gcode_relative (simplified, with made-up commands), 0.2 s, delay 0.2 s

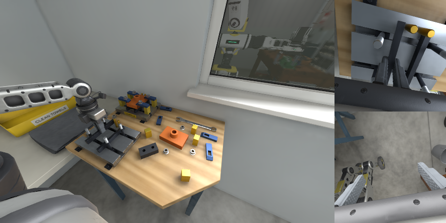R 269 -419 206, 0 0 -100, -7 -100 0, 110. L 310 472 70, 0 -1 -100, 0 -100 1, 11. Base. Camera 118 37 456, 71 34 -61, 43 -90 0

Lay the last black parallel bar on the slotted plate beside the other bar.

T2 G91 G1 X-0.3 Y0.1 Z-6.8 A0.0 B0.0 C0.0 S0.0
